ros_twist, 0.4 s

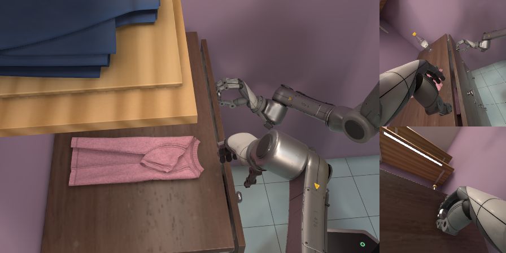R 544 -443 59, 98 18 -7, 13 -32 94, 16, tips 16 35 133, 24 68 134, 7 66 134, -11 66 132. L 495 3 284, 7 2 -100, -47 88 -2, 64, tips 12 -11 134, 25 -91 135, 7 -91 135, -11 -91 132. Base. Camera 598 588 1150, 2 -63 -77, -100 -5 1

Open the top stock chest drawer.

right_twist: {linear: {x: -0.081, y: -0.013, z: 0.000}, angular: {x: 0.00, y: 0.00, z: 0.00}}
right_gripper: {position: 0.001}
right_thumb: {thumb_x: 0.000, thumb_y: 0.000, thumb_z: 0.000}
right_index: {index_x: 0.000, index_y: 0.000, index_z: 0.000}
right_middle: {middle_x: 0.000, middle_y: 0.000, middle_z: 0.000}
right_ring: {ring_x: 0.000, ring_y: 0.000, ring_z: 0.000}
left_twist: {linear: {x: 0.002, y: 0.001, z: -0.001}, angular: {x: 0.00, y: 0.00, z: 0.00}}
left_gripper: {position: 0.063}
left_thumb: {thumb_x: 0.000, thumb_y: 0.000, thumb_z: 0.000}
left_index: {index_x: 0.000, index_y: 0.000, index_z: 0.000}
left_middle: {middle_x: 0.000, middle_y: 0.000, middle_z: 0.000}
left_ring: {ring_x: 0.000, ring_y: 0.000, ring_z: 0.000}
cmd_vel: {linear: {x: 0.000, y: 0.000}, angular: {z: 0.000}}
